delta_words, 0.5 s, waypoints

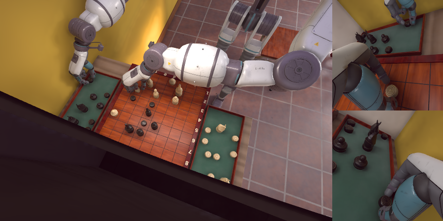R -434 727 487, 0 100 -1, -63 -1 -78, 13, tips 21 33 153, 23 78 155, 9 54 92. L -160 697 407, 0 100 0, 96 0 28, 19, tips 21 -30 154, 23 -85 155, 9 -54 87. Base. Camera 754, -1 93 38, 100 1 0

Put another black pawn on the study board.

R right 0 tipaway 0 close 12t501507499i501495499m500500495 L right 30 up 59 near 33 tipaway 2 ccw 7 open 2t500501500i499498500m500500504 B500500500
